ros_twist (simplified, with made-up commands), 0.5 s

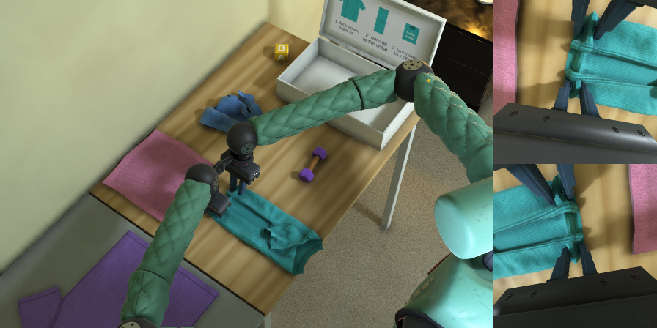R 785 -63 17, 0 17 -99, 100 3 0, 21. L 780 35 17, 1 -18 -98, -100 -4 0, 20. Base. Camera 0 697 1670, 41 -41 -81, -75 -66 -4

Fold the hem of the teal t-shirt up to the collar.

right_twist: {linear: {x: -0.017, y: 0.000, z: -0.002}, angular: {x: 0.02, y: 0.00, z: 0.00}}
right_gripper: {position: 0.007}
left_twist: {linear: {x: -0.019, y: -0.001, z: 0.000}, angular: {x: 0.00, y: 0.01, z: 0.00}}
left_gripper: {position: 0.007}
cmd_vel: {linear: {x: 0.000, y: 0.000}, angular: {z: 0.000}}
